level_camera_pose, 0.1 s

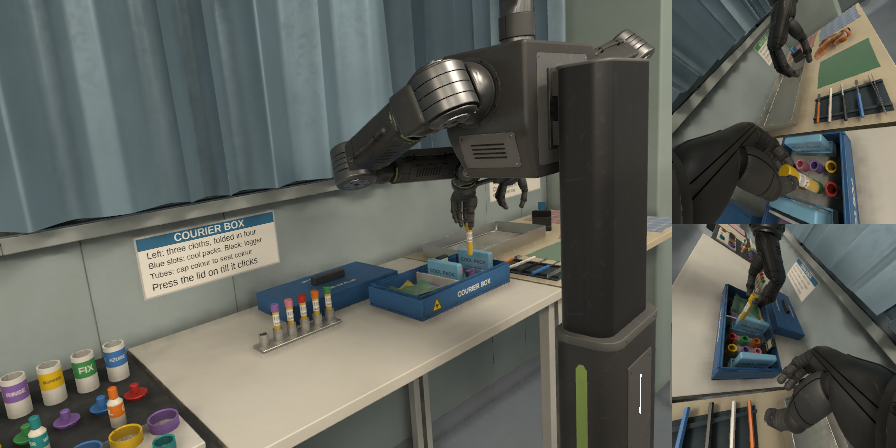R 497 268 1442, 0 100 -1, -100 0 6, 32, tips 13 17 105, 18 62 105, 4 62 105, -11 62 102, -23 63 92. L 333 283 1303, 0 100 0, -19 0 -98, 11, tips 12 -27 105, 17 -50 106, 3 -52 105, -11 -45 102, -23 -46 92. Base. Camera 473, -2 19 98, 99 10 0
R624567610500600499400500506032t500500500i500500500m500500500r500500500l500500500 L583571576500600500481500402011t500500500i500500500m500500500r500500500l500500500 B500500500

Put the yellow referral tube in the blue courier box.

R624567611500600499400500505032 L592577582500600501481501402000t501486496i499510497m501505498r500499500l500499500
